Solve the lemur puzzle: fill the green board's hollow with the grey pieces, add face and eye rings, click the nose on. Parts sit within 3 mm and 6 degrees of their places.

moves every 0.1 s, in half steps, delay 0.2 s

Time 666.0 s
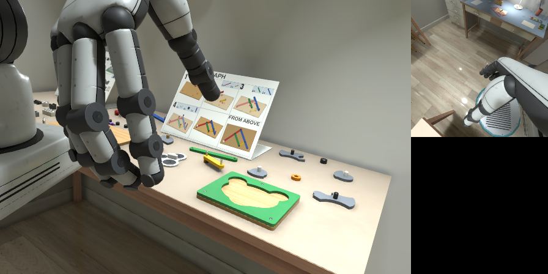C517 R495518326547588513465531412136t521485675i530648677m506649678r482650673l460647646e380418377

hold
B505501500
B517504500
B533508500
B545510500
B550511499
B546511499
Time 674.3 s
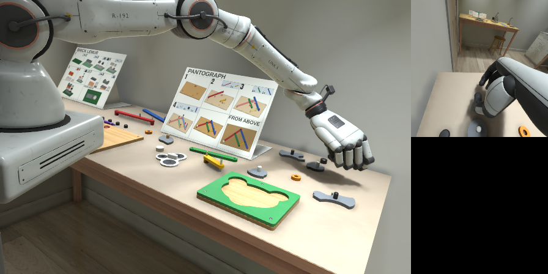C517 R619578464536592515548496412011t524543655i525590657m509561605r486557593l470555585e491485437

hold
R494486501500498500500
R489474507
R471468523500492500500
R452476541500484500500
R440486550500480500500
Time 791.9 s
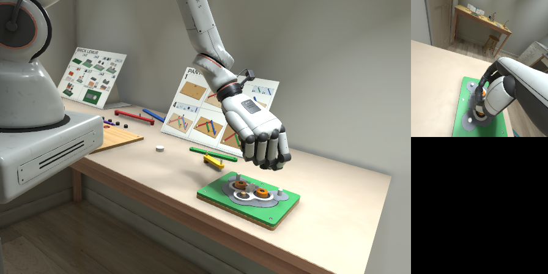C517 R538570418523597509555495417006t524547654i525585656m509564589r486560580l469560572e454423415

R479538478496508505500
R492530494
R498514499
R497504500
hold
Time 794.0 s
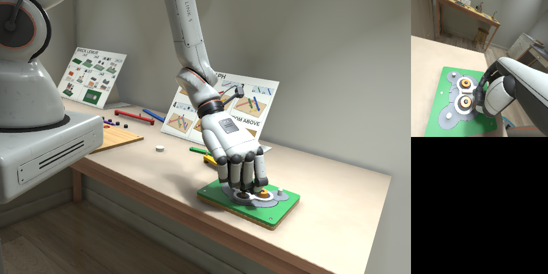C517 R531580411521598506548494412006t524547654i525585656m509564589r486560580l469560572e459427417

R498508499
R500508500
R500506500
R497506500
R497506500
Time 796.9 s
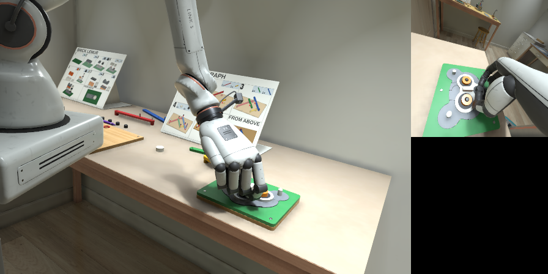C517 R531583411521598506548495412005t525548654i527585656m509564589r486561580l469559572e462429418

R500498500
R501498498
hold
Rt502515494i501485493
Rt500505498i500495498
Rt500499500i501500500
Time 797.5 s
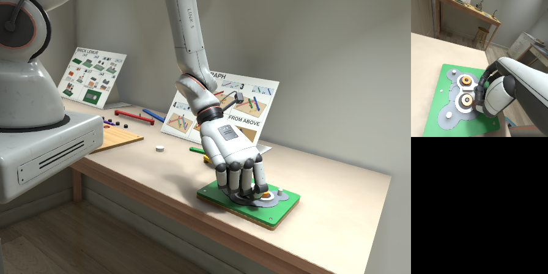C517 R532583411521598506548495412005t524548654i526586656m509564589r486561580l469559572e462429418

Rt500499500i501501500
Rt500498500i500502500
Ri500502499
Rt500497499i500503499
hold
Rt501498500m500499503r500499502l500499502
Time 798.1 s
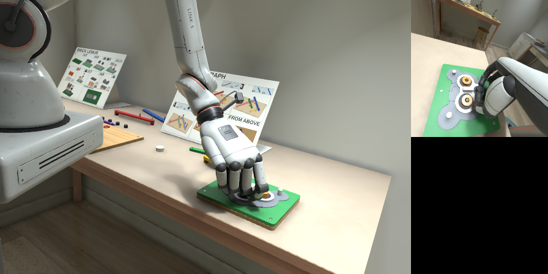C517 R532583411521598506548495412011t524544654i527590656m509564589r486561580l469559572e462429418

Ri499501501m500499508l501498505
Rt500499501m500498510r500498509
Ri499500501m499499510r500498506l501498507
Ri499500500m499500507l501499505
Rm500501505r500500503l500500504
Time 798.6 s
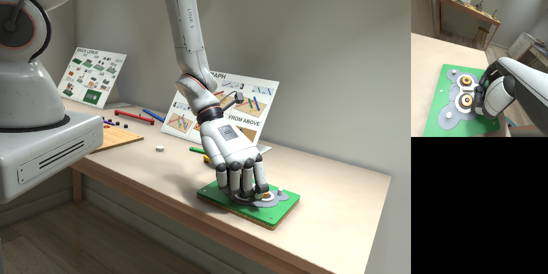C517 R532583411521598506548495412013t524542654i525591657m509561601r486558588l469556580e462429418

Rr500500503l501500503
R498498499t500497500i499503500r500500503
R498492499t499492500i499508500r500500503l501500502
R498480499t499492501i499508500r500500503
R497454500t499495500r500499502l500500501
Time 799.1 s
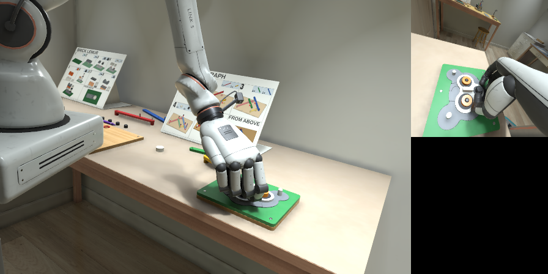C517 R532582411521597506548495412021t524537654i524597657m509562605r486558592l470556584e462428418

R493430499t500498500
R481410498
R468402495
R461416495
R462434496
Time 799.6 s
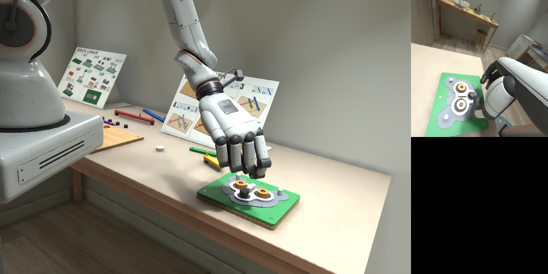C517 R527561410522597506548495412026t523533655i524600657m509562605r486557594l470556584e444417410

R474458497
R486476499
R493492499
R497498500
hold
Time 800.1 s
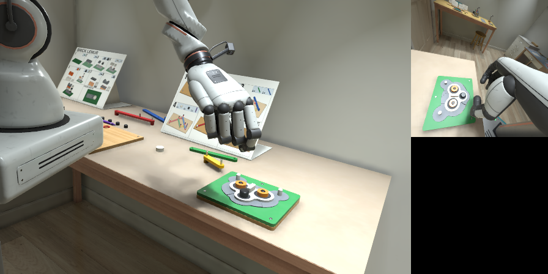C517 R521553409521598506548495412026t523533655i524600657m509562605r486557594l470556584e431413405

hold
hold
R500498500
hold
hold
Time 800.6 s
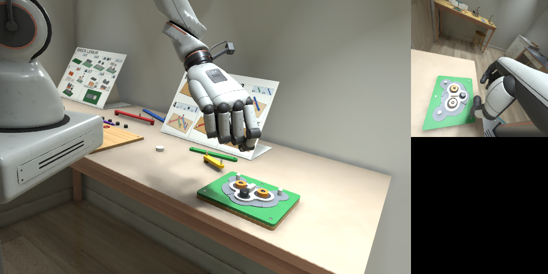C517 R522553410521598506548495412026t523533655i524600657m509562605r486557594l470556584e431413404

hold
hold
hold
hold
hold
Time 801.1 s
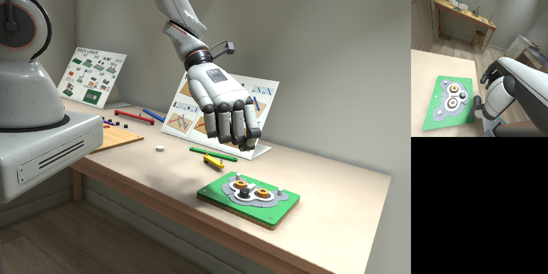C517 R522553410521598506548495412026t523533655i524600657m509562605r486557594l470556584e431413404

done
